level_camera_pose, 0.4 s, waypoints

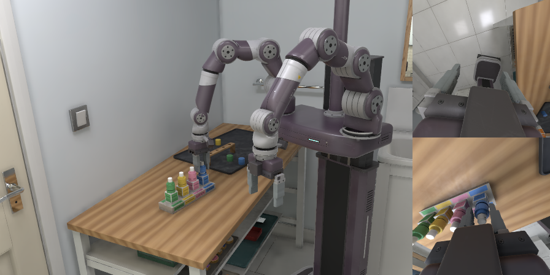R -51 637 1480, -1 100 0, 79 1 61, 38. L 146 530 1006, 0 100 0, -58 0 82, 94. Base. Camera 742, -2 32 95, 100 5 0
R487659620499600500579501561038 L537633501500600500442500582094 B500500500

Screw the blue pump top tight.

R487659620499600500494500600038
